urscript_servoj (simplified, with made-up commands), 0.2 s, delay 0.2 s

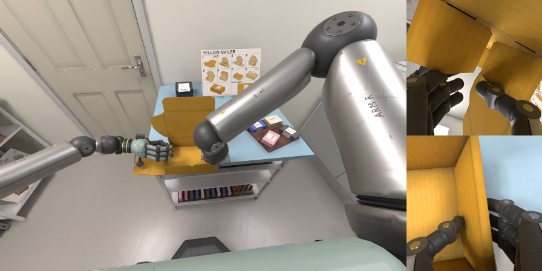R joints 116 10 -122 128 -72 -17 -62, 471 -97 34, 46 -15 -87, -10 -99 12, 24, tips 0 -21 143, 23 21 146, 0 21 146, -23 21 146. L joints 62 62 -82 100 -23 44 -17, 510 104 74, -1 -97 -23, 93 8 -36, 15, tips 0 11 140, 23 -25 147, 0 -22 146, -23 -22 146. Torso joints 683. Base. Head -6 47. Camera 130 -6 550, 68 -7 -73, -10 -99 0
right: servoj([2.0241, 0.1734, -2.1332, 2.2291, -1.2621, -0.3009, -1.0835])
right: rq_move(206)
right: set_thumb([0.000, -0.021, 0.143])
right: set_index([0.023, 0.021, 0.146])
right: set_middle([0.000, 0.021, 0.146])
right: set_ring([-0.023, 0.021, 0.146])
left: servoj([1.0790, 1.0737, -1.4324, 1.7506, -0.4004, 0.7758, -0.2990])
left: rq_move(224)
left: set_thumb([0.000, 0.011, 0.140])
left: set_index([0.023, -0.025, 0.147])
left: set_middle([0.000, -0.022, 0.146])
left: set_ring([-0.023, -0.022, 0.146])
set_torso([0.683])
set_base([0.000, 0.000, 0.0000])
set_head([-0.1011, 0.8192])

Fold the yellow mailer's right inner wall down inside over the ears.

right: servoj([2.0456, 0.1483, -2.1804, 2.2539, -1.2342, -0.3374, -1.0400])
right: rq_move(212)
right: set_thumb([0.000, -0.020, 0.143])
right: set_index([0.023, 0.020, 0.146])
right: set_middle([0.000, 0.020, 0.146])
right: set_ring([-0.023, 0.020, 0.146])
left: servoj([1.0686, 1.0678, -1.4408, 1.7341, -0.3947, 0.7693, -0.3137])
left: rq_move(200)
left: set_thumb([0.000, 0.023, 0.144])
left: set_index([0.023, -0.022, 0.146])
left: set_ring([-0.023, -0.021, 0.146])
set_base([0.000, 0.000, -0.0004])
